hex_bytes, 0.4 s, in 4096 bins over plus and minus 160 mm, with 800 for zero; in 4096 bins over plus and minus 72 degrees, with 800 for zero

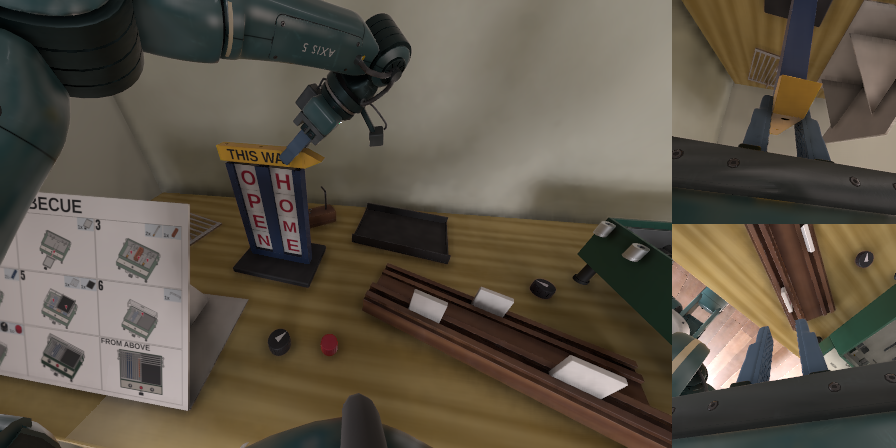R 315 83 167, -1 100 -1, 66 1 75, 26. L -83 139 413, -68 71 18, -26 0 -97, 23. Base. Head 5 36. Camera 1188, 0 59 81, 100 0 0

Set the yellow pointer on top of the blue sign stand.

800800800800800800C4984B801850800800800FF5800800800800800
